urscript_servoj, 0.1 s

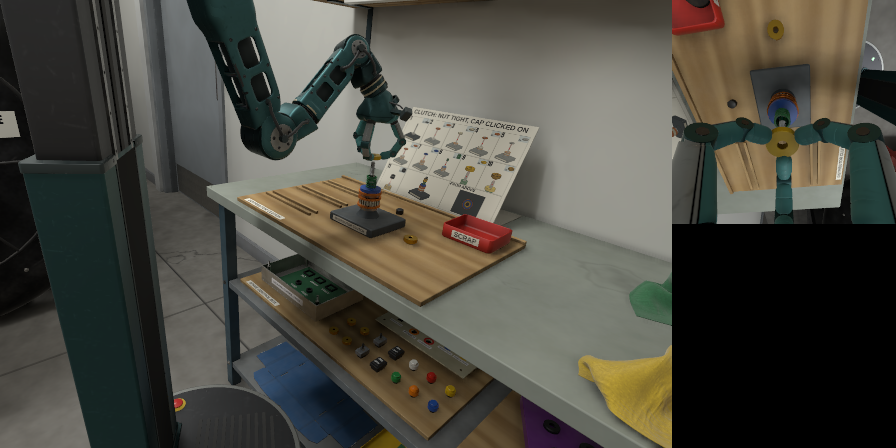R joints -31 15 120 -23 -100 -154, 434 166 179, 0 0 -100, -100 9 0, 29, tips 0 -24 135, 19 11 135, -20 12 136. Torso joints 759. Base. Camera 153 -738 398, 20 90 -38, 98 -19 6
servoj([-0.5464, 0.2557, 2.0907, -0.3994, -1.7397, -2.6936])
rq_move(204)
set_thumb([0.000, -0.024, 0.135])
set_index([0.019, 0.011, 0.135])
set_middle([-0.020, 0.012, 0.136])
set_torso([0.759])
set_base([0.000, 0.000, 0.0000])

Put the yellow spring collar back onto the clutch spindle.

servoj([-0.5470, 0.2528, 2.0879, -0.3998, -1.7345, -2.6909])
rq_move(230)
set_thumb([0.000, -0.018, 0.132])
set_index([0.011, 0.007, 0.130])
set_middle([-0.011, 0.007, 0.131])
